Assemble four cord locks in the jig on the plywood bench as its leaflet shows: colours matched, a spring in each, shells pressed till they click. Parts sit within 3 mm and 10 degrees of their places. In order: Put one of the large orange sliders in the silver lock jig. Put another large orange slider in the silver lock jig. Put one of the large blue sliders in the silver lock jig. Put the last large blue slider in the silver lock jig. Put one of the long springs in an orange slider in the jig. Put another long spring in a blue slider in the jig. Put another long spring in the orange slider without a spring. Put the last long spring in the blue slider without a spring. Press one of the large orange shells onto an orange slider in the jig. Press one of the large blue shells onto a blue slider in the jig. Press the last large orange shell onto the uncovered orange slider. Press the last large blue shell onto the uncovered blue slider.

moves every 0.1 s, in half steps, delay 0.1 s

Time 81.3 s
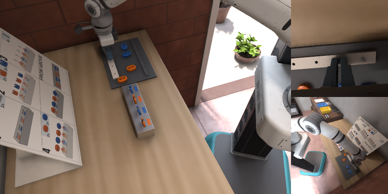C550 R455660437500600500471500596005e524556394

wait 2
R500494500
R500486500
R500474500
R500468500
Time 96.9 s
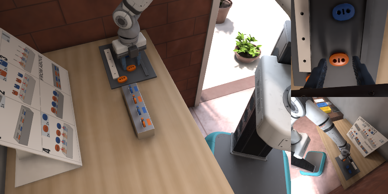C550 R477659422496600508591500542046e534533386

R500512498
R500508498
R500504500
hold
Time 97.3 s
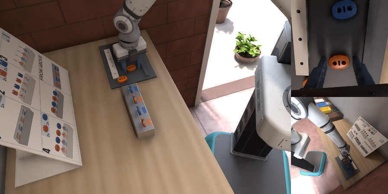C550 R477663421496600508591500542046e533535386

R500500500500498500485
hold
hold
hold
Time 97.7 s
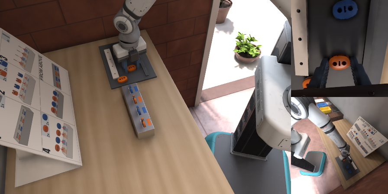C550 R477663421496600508590500543038e533535386

R500498500
R500492500500500500491
R500484500
R500474500
R500470500
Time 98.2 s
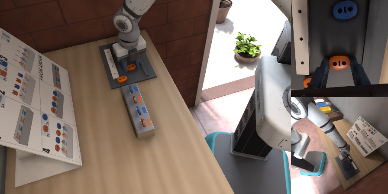C550 R477661421496600508590500543037e533534386

R500478500
hold
hold
R505482487491518509500
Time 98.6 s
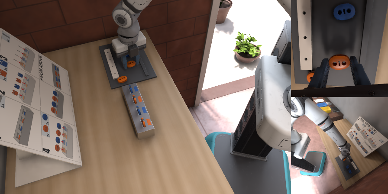C550 R477657422496600508590500543037e535532385

R509462473482534518500
R512448465475546527500
R514450460471548527500
R514452456468550525500
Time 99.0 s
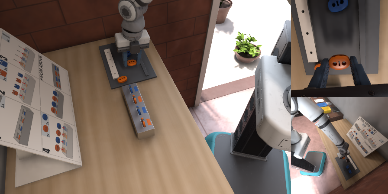C550 R479651417486599500596513524037e541525384

R513454454466550524500
R511458455464548524500
R509464455464546524500
R505468455464544522500
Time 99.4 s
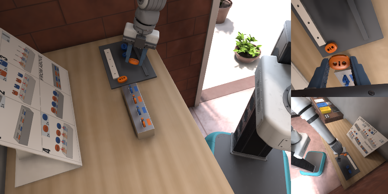C550 R481642408467593486594531485037e550516383

R503474451462542520500
R499478450460540520500
R497482452458540520500
R495486452456538521500
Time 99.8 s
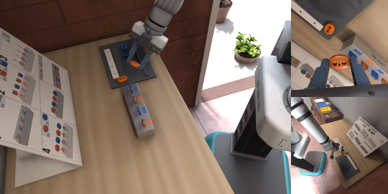C550 R482637398449582476579535450037e556512381

R495492452454536523500
R493496452454532523500
R493498454456530525500
R494500456458526524500
